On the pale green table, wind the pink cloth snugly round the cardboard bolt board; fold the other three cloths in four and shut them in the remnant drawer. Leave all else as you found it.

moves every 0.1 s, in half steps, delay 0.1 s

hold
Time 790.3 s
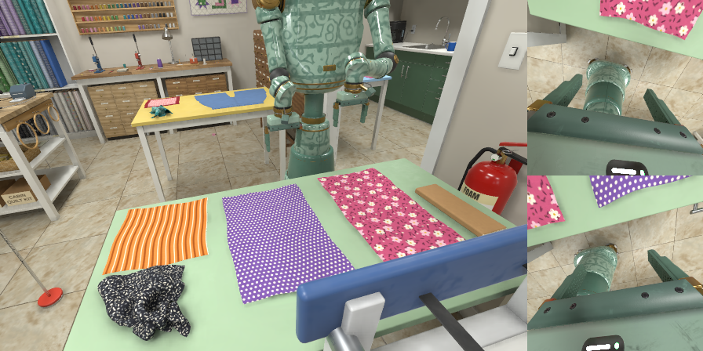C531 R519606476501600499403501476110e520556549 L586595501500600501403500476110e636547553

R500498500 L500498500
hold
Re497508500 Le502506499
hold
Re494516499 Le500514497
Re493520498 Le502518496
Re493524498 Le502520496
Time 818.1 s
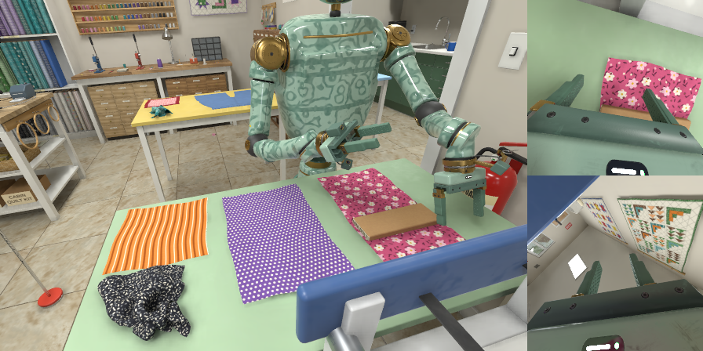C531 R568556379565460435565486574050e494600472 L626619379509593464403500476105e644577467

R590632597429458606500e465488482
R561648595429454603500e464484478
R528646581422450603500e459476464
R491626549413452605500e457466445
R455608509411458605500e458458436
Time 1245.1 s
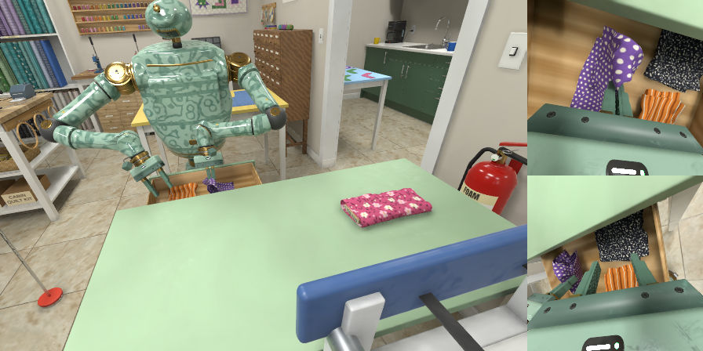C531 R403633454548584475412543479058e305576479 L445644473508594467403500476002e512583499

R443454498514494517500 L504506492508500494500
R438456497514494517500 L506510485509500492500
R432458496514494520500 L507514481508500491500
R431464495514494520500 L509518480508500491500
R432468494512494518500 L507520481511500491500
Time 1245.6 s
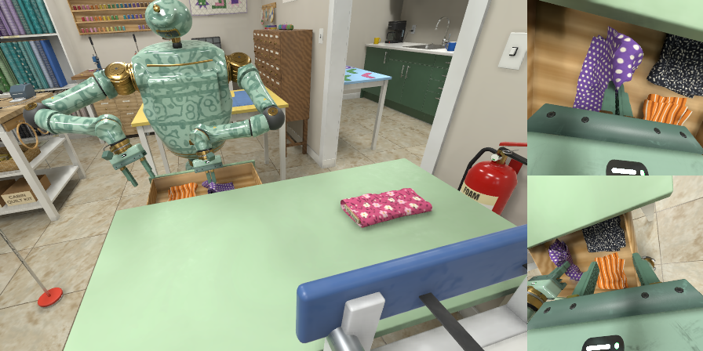C531 R387621453535593487408532478060e298562480 L446646470514595473403507476002e509583497

R432472494511496517500 L503520485514498489500
R434476495511496517500 L500522484517496486500
R441480494511496517500 L497522487518498485500
R451484494511498517500 L495520491516498484500
R469490497509498511500 L493518495514496486500
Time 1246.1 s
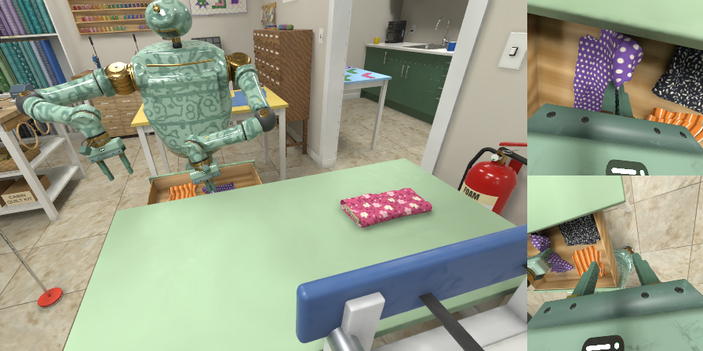C531 R369614451520598499405519476060e293554484 L447652465526596487405522477002e500583493

R487496500505498506500 L492514499514498489500
L490510503511498491500
L489508506508498491500
L488508507508498491500
L486506509509496492500
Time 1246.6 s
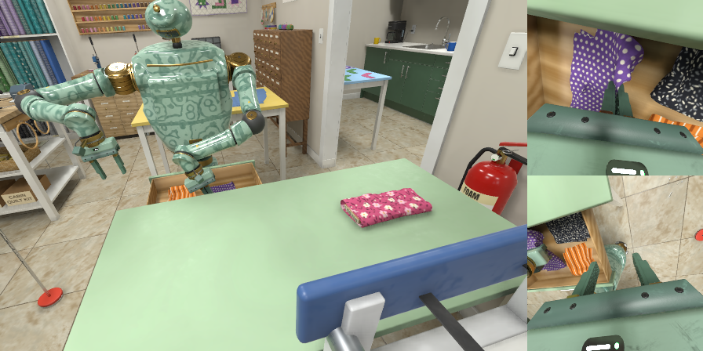C531 R365613451514599503404515476060e293553484 L444656465536593499409535478002e489584490

L486502509508496494500
L486502509508498494500
L486502509508498494500
L486502509506498495500
L486500509505498493500
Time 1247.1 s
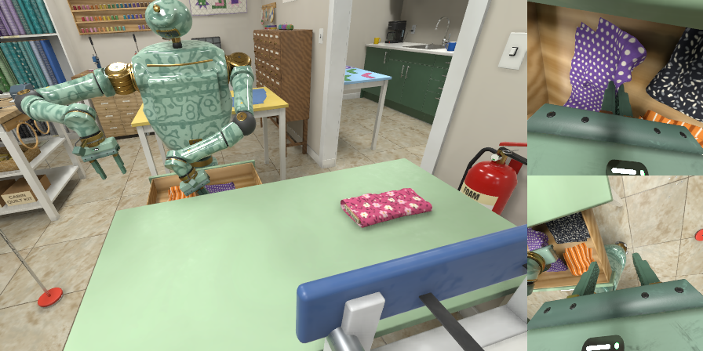C531 R365613451514599503404514476060e293553484 L440658467542590507412543479002e481584489

L486498509505498493500
L491498505
hold
hold
hold
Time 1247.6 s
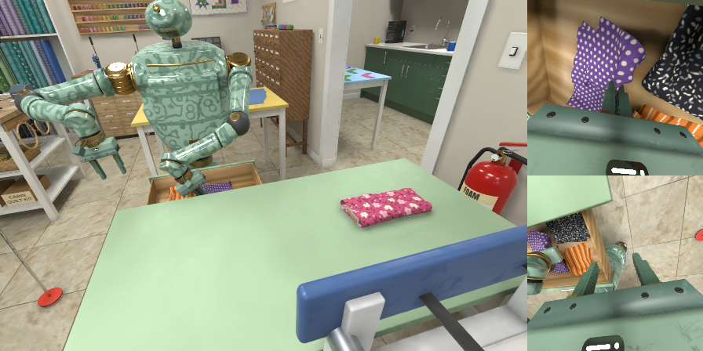C531 R365613451514599503404515476060e293553484 L438658468546588511414547479002e476584489

L498494501500500500521
L500490500
hold
hold
hold
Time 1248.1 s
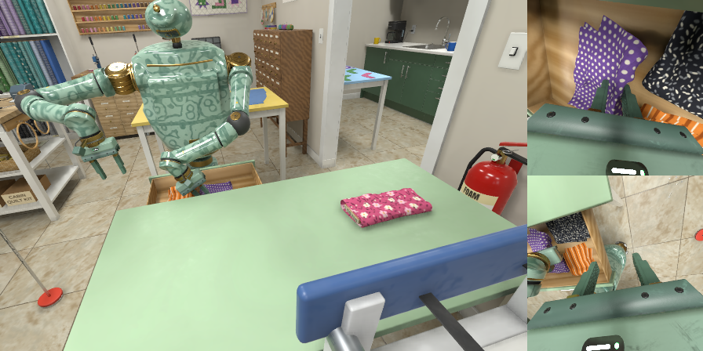C531 R365613451514599503404514476060e293553484 L438657468546588511414547479023e476583488

hold
L492488499
L483478498
L482474497
L485472497
L487470497
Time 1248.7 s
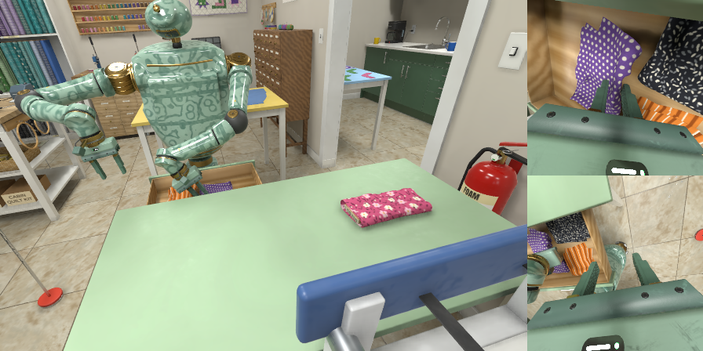C531 R365613451514599503404515476060e293553484 L435652468546588511414547479023e474581487

L489468499501500502500
L490468500498500510500
L488466502494500518500
L488464507495500525500
L488462510495500528500
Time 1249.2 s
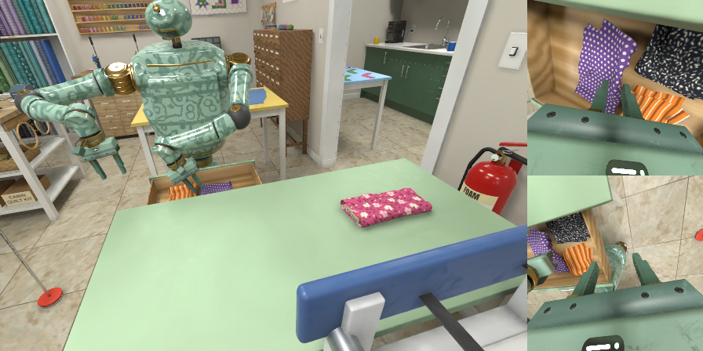C531 R365613451514599503404515476060e293553484 L431643468537593508410538478023e477576484

L487460516495500528500
L488460517495500525500e548502507
L493474511497500515500
hold
L498500501
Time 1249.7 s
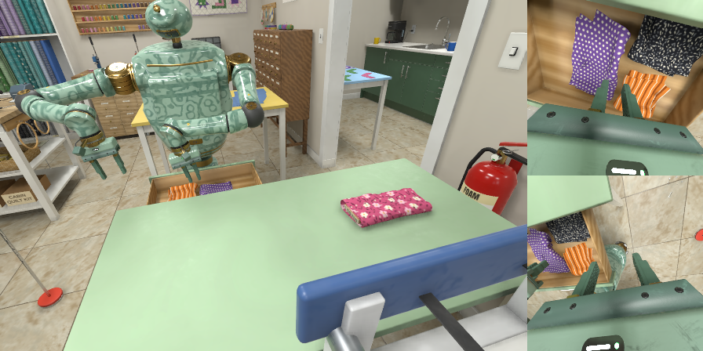C531 R365613451514599503404515476060e293553484 L429634471517599504404517477023e490575485

hold
L501500502500502500538
L504500499501514502500
L510500497503528503500
L512500495504534505500
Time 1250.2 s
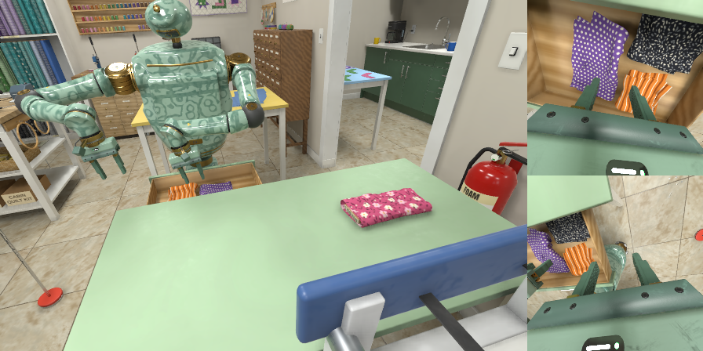C531 R365613451514599503404515476060e293553484 L429634471516599504403517484062e490575485

L510500497504536505500
L510502497504536505500
L510502497504534505500
L507502496503534503500
L509502498503536503500e511518514
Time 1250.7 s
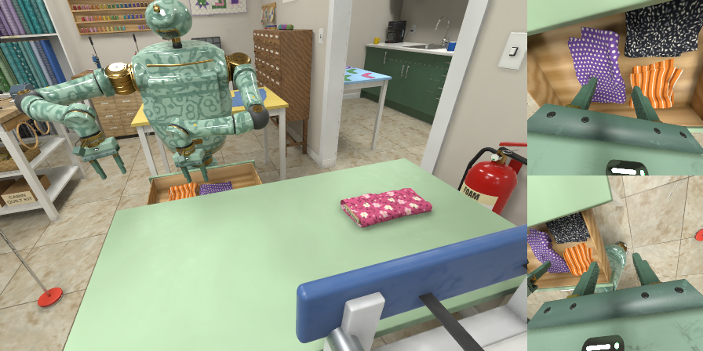C531 R365613451514599503404515476060e293553484 L432635469513599502402512518061e495578488

L509504498504536505500
L510504497502534506500
L510504497503534503500
L507504496503536503500
L506504498504534505500
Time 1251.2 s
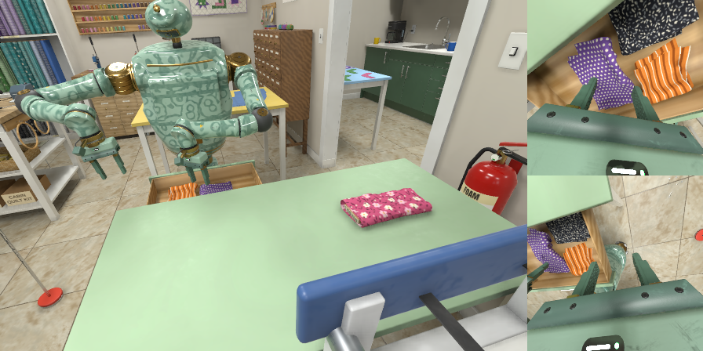C531 R365613451514599503404514476060e293553484 L435636468509600501414507551061e498582491

L507504499504534505500
L509506498501536504500
L509510498501536504500e508522516
L509514498500534503500e508524519
L509518498500534503500
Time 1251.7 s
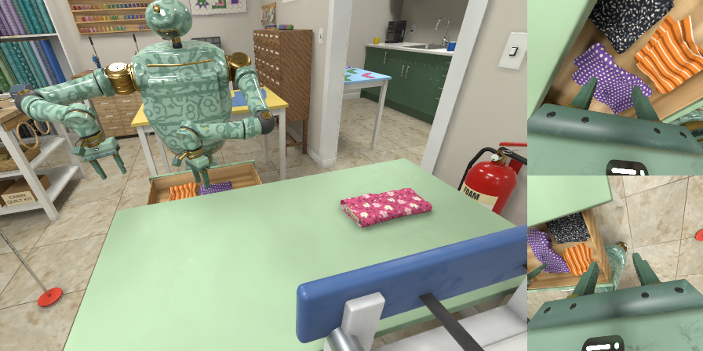C531 R365613451514599503404515476060e293553484 L437638468505600501436502577061e500586495

L507520496500536503500
L509522498501536504500
L507522499501534504500
L504524499498534504500
L500526497498526504500
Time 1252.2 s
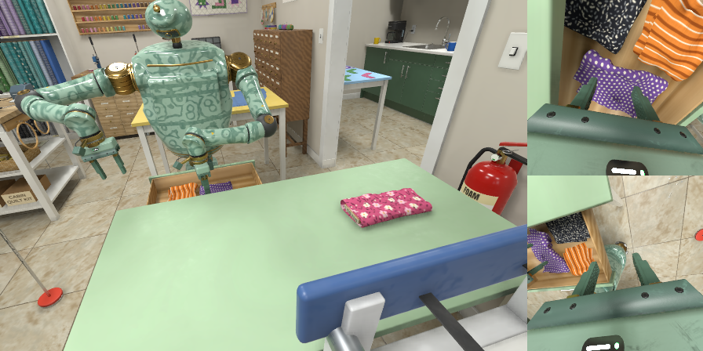C531 R365613451514599503404514476060e293553484 L439644467502600500465500594061e502591499

L499528498500518503500
L496532498
L493534498500502500500
L493532498
L494528499
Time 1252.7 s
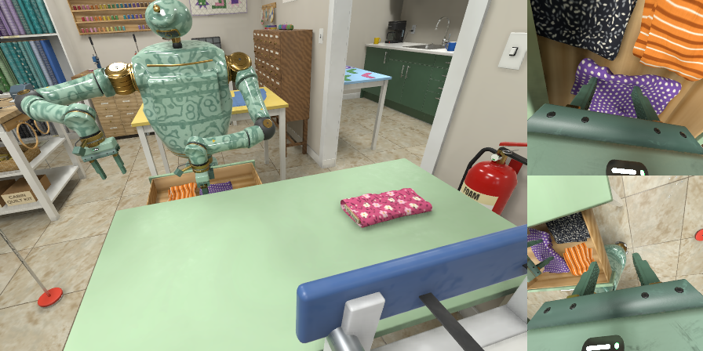C531 R365613451514599503404514476060e293553484 L438653466500600500476500597061e501595503

L494524499
L496520501
L497518500
L497514500
hold
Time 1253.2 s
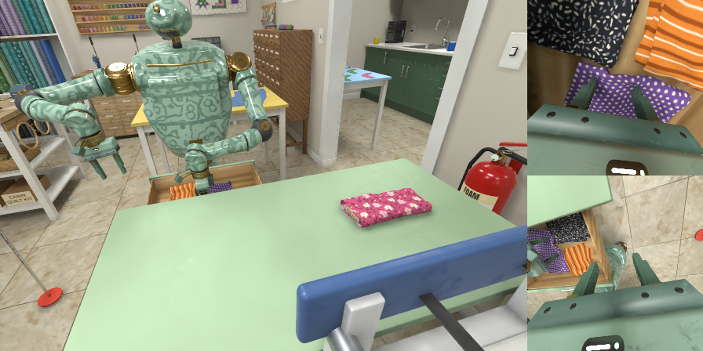C531 R365613451514599503404514476060e293553484 L436660466500600500476500597061e498598504

hold
L501504502
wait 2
R504500502499490498500 L504504505
R509500505497478497500 L509502508
R511498507496472495500 L512502511
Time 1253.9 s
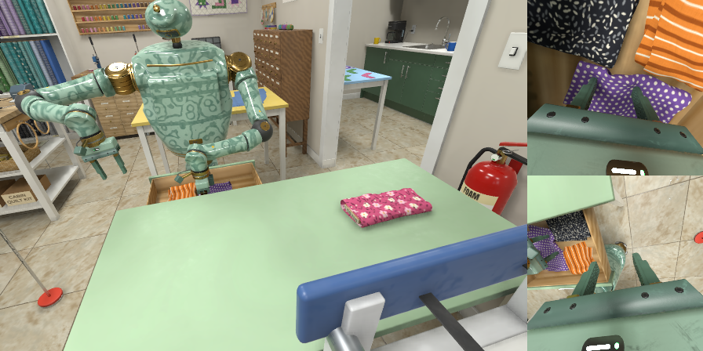C531 R365613451515599503406515471060e293553484 L437660466500600500476500597061e498598504

R511498507498472494500 L510500510
R513500510498472494500 L506488508
R519504513495472494500 L504474505
R520504515495472494500 L503464500
R518502516495470494500e502496496 L500464500
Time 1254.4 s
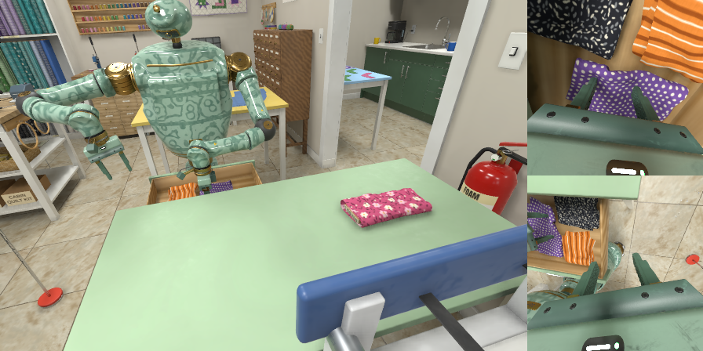C531 R370613454519598504418518446060e294554483 L439656468500600500476500597061e501597505

R518502516495470494500e503498495 L500466500e502490493
R519502513496474495500 L500468500
R513502510497484497500 L501480502
hold
hold
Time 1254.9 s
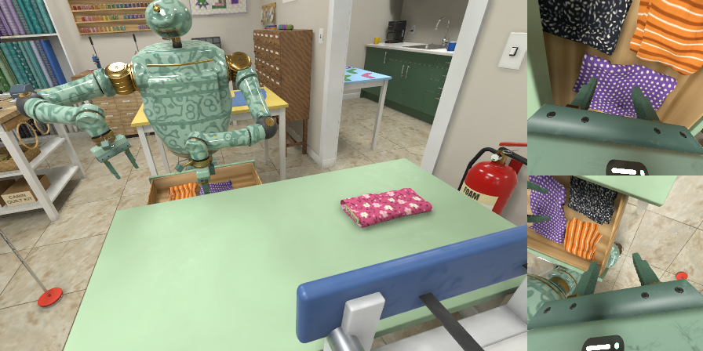C531 R374614457522597505433519429060e295555482 L439649468500600500476500597061e502594503

hold
R520504512496486495495 L511490494490500500495
R540510524492472491500 L524480488480500501500
R549514527491466489495 L528480487477498501495
R553516526493466488500 L525484487478498502500
R553520526493468488500 L523488487480500501495
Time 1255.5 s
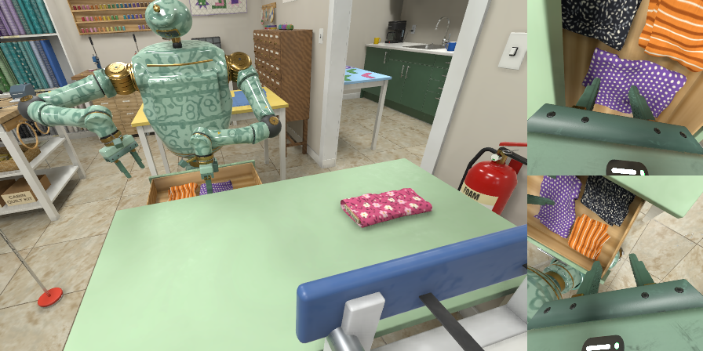C531 R381616461527596505447519417050e297558480 L443646465499599488475511596051e508594505

R554522528493468488500 L521490485477500501500
R555524529493466488500 L518492485477498501495
R557526528491466489500 L516496484477498501500
R561530527491470489500 L513500484479498499495
R564536527490472488500 L510502484480498501500
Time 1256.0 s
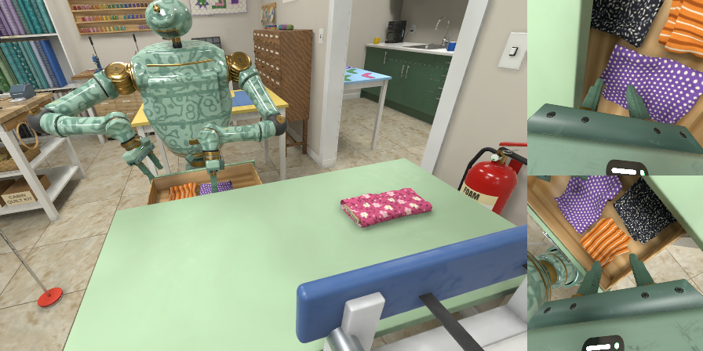C531 R396623468535593508479517404050e305568474 L448643461499595468474531591041e514595511

R571542529490474488500 L509508485480498501495
R578550532490476488500 L509514485479498499500
R578554532490476488500 L507520484477498501495
R574556530490476488500 L506522485478498502500
R566554526491476489500 L507520486480496501495
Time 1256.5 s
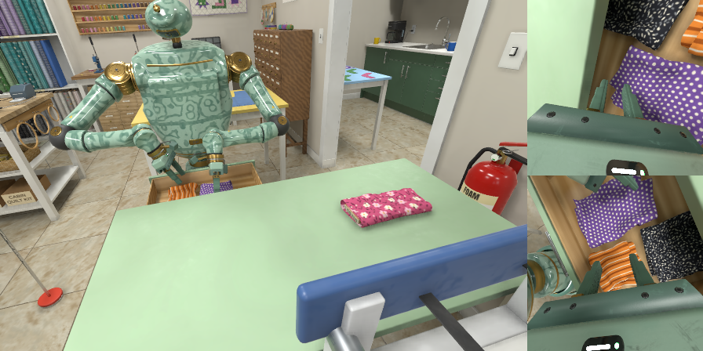C531 R417636477543590510505509401050e320584471 L451647457499586449472548583026e516597516

R553550521491476489500 L505518488480496501500
R537542513492484491500 L504514489484498500495
R525536508495492494500 L502512493492500499500
R517534504497496497500 L502510493496500501495
R514532504 L502510493
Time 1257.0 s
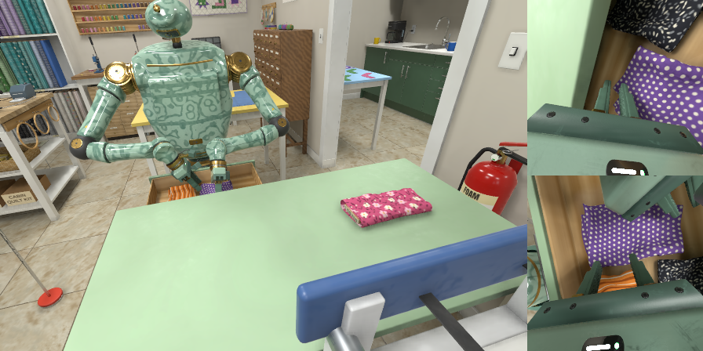C531 R430648482549587512523500403050e331594474 L452651453500578437470560574016e516600520

R511528504 L501508494500500500497
R509526505 L499506496
R505524503 L502506496500500500497
R504520502 L502506496
hold
